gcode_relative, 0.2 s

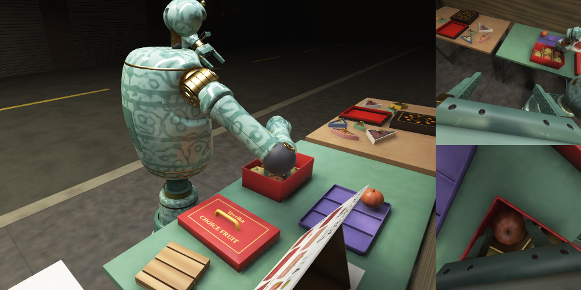R 319 -289 61, -6 -16 -99, -93 37 0, 70. L 367 363 418, 51 -58 -63, -82 -56 -13, 110. Base. Camera -275 -1036 637, 38 83 -41, 91 -42 -1

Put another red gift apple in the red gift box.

T1 G91 G1 X-0.1 Y0.2 Z3.3 A0.0 B0.0 C0.0 S84.6
